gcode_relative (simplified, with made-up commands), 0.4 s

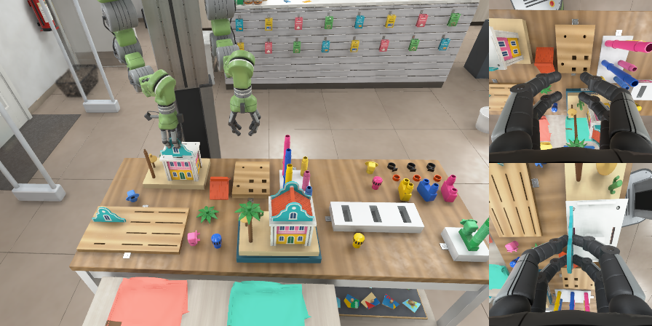R 465 -69 228, 8 -3 -100, -96 27 -8, 0, tips 18 -7 146, 18 8 146, -18 8 146, -18 -7 146. L 530 203 297, 0 0 -100, 26 96 0, 28, tips 18 22 146, 18 -22 146, -18 -22 147, -18 22 146. Base. Camera 1449 51 986, -73 11 -68, 19 98 -4

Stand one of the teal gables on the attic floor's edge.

T1 G91 G1 X-2.3 Y-1.1 Z-0.9 A0.0 B0.0 C0.2 S0.0
T2 G91 G1 X0.0 Y0.0 Z0.0 A0.0 B0.0 C0.0 S27.9
